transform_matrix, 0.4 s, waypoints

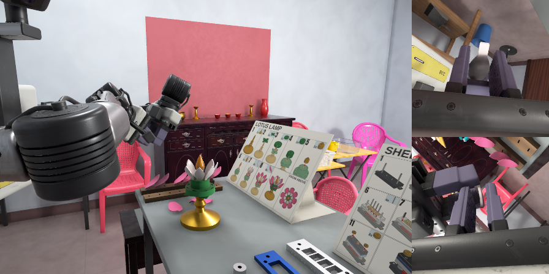R 387 154 1045, 30 73 -62, -48 -45 -76, 17. L 403 185 1033, -40 -28 -87, 83 -52 -21, 27. Base. Camera 582 -596 1178, -2 98 -17, 100 2 0
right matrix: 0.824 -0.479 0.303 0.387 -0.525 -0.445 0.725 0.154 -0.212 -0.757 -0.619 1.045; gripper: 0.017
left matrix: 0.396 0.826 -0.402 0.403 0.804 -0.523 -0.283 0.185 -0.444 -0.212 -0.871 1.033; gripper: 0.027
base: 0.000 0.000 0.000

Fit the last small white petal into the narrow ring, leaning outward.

right matrix: 0.824 -0.479 0.303 0.387 -0.526 -0.445 0.725 0.154 -0.213 -0.757 -0.618 1.044; gripper: 0.000
left matrix: 0.395 0.826 -0.402 0.403 0.804 -0.523 -0.283 0.184 -0.444 -0.212 -0.871 1.033; gripper: 0.000
